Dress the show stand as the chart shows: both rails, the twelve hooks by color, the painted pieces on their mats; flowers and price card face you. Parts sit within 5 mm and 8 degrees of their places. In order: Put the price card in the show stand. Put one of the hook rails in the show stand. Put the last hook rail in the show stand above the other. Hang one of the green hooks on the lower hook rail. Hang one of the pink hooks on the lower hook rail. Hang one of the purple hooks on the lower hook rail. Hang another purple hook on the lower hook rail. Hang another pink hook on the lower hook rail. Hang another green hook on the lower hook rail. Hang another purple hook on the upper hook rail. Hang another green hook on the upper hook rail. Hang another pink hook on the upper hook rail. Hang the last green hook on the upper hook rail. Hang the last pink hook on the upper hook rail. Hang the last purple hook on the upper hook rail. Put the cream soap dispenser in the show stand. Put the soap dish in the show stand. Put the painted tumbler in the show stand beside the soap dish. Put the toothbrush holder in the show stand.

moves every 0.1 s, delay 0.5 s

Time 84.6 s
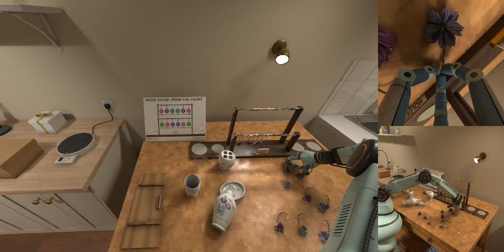C538 R645662383472580553469440574004t500490647i509505647m491505647e608565301

Ri496498497m505498497
Rm504498498
R500498500
R500486500
R500472500501500498500
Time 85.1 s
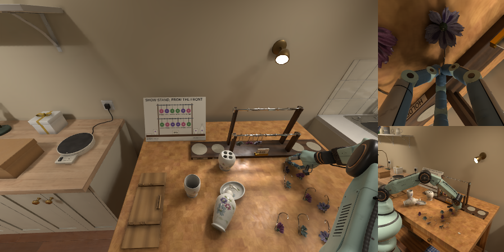C538 R645662383472580553469440574000t500492647i507504647m493504647e608565301

R497462499500501492500
R494457498498502487500
R491463498497503484500
R491471497497504483500
R491477497497503482500
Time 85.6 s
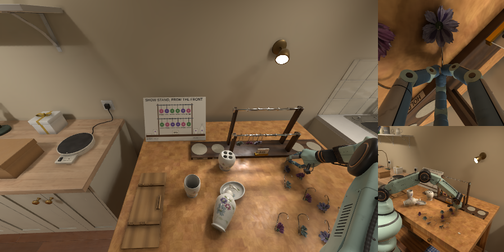C538 R645658383472580553469440574000t500493646i508504646m493504646e608564301

R492481496498503482500
R491482496500502482500
R490483495501501482500
R489483494502501481500
R488484494504500482500
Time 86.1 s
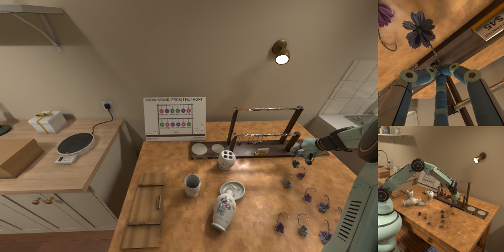C538 R642639382497586551459452578000t500493646i508504646m494504646e594543296

R487483493506498483500
R488484492507498484500
R488485492509497485500
R487485492511495485500
R486485493512494487500
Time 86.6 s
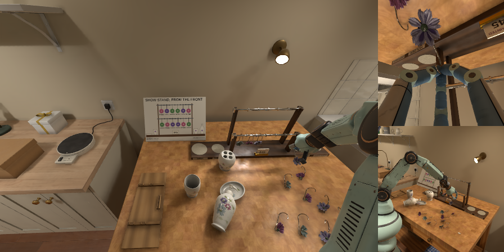C538 R637629379529580553447467578000t500493646i508504646m494504646e579530290

R487486493513494489500
R487486494514493491500
R488487495515492493500
R489488496515491495500
R489489498516490497500
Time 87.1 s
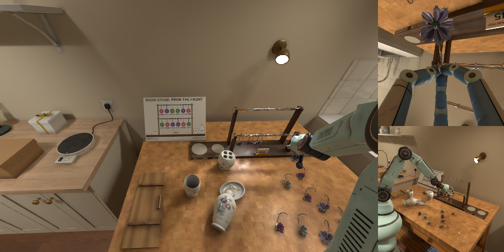C538 R631620375545559567434472569000t500493646i508504646m494504646e570522283

R490490500516490499500
R491491501516490500500
R493492502516490501500
R493493504516489502500
R494493506515489503500
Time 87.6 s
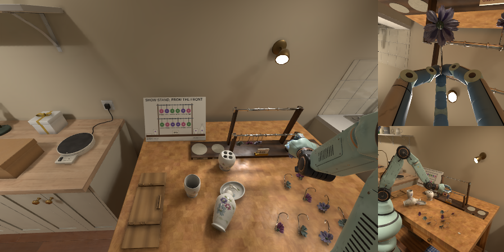C538 R624612373541532586421466550000t500493646i508504646m493504646e569521280

R495493508514489503500
R495493512515488502500
R495493517514488502500
R496494524512489500500
R498495526509492498500
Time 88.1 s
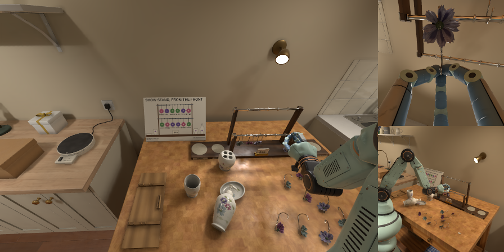C538 R618607374523505597414454522000t500493646i508504646m493504646e577526284

R499498518
R499499506501499499500
hold
hold
hold
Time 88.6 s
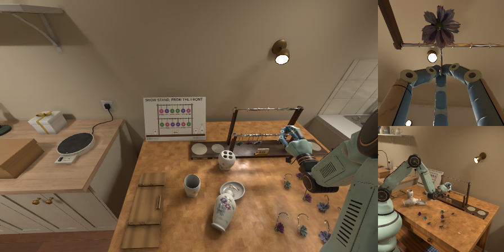C538 R615602384502482598414450492000t500493646i508504646m493504646e586536293

hold
R500497515502500503500
R499494530503500505500
R498496539503500505500
R498500540502501503500
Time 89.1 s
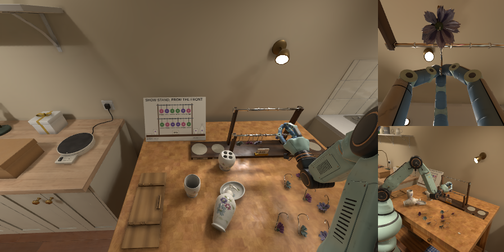C538 R615602387500479598413451489000t500493646i508504646m493504646e587539296

R498508536
R498515528500500501500
R499522518t500502499i495498497m504499498
R500525508
R500525499
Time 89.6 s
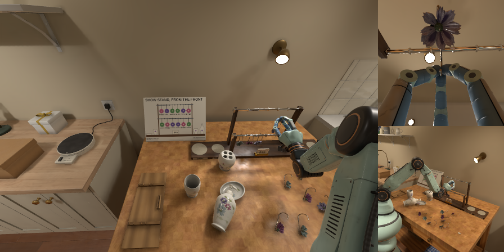C538 R615600400501475597416447487000t500493646i508504646m493504646e586542300

R500525493
R500524489
R501522487
R501516484
R500510481
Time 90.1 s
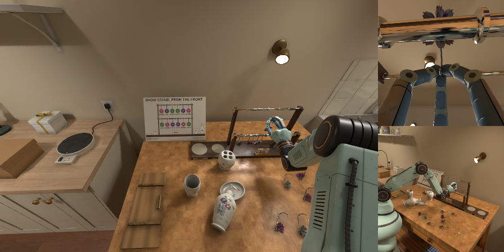C538 R614610411501475597417446487000t500492646i508504646m494504646e586553309

R500509481
R501508483
R501510488
R500511493i497498499m503499499
R500508497t500501500i499499500m501500500
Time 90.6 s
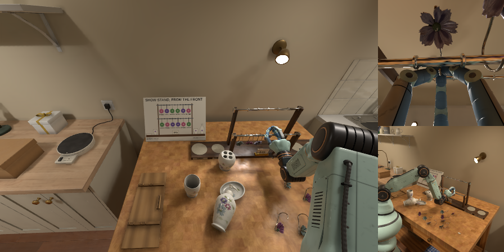C538 R614621404501475597417446487000t500493646i507504646m494504646e589559312

R500504499t500499500i501501500m499501500
Rt500497500i502502500m497502500
Rt500495499i504502499m496502499
Rt500496500
Ri502501500m497502500
